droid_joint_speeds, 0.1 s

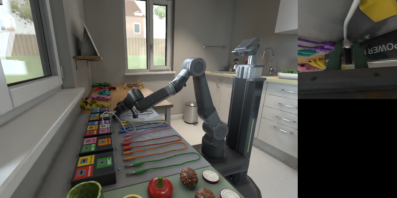R joints 3 31 85 -54 39 -101, 675 -187 768, 51 -54 -67, 73 69 0, 19. Torso joints 96. Base. Camera 713 714 1103, -27 -93 -25, -96 28 -2

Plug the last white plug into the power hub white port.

[0.01, 0.00, 0.02, -0.07, -0.01, 0.05, 1.00, -0.001, 0.000, 0.000, 0.00]
